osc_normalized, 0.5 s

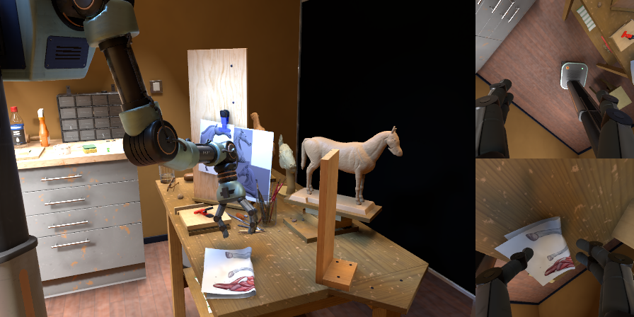R 345 -413 869, -22 -32 -92, 16 -94 29, 66, tips 0 -42 145, 12 41 147, -12 41 147. L 314 327 1377, 0 0 -100, 0 -100 0, 126, tips 0 75 145, 12 -74 147, -12 -74 147. Camera -561 -846 1353, 87 42 -25, 43 -90 -1

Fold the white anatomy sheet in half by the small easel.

[0.017, 0.134, 0.002, -0.252, 0.108, -0.267, -0.33, 0.000, -0.035, 0.000, 0.000, 0.037, 0.000, 0.000, 0.037, 0.001, -0.001, 0.002, 0.000, 0.000, 0.000, 0.000, -1.00, 0.000, 0.000, 0.000, 0.000, 0.000, 0.000, 0.000, 0.000, 0.000]
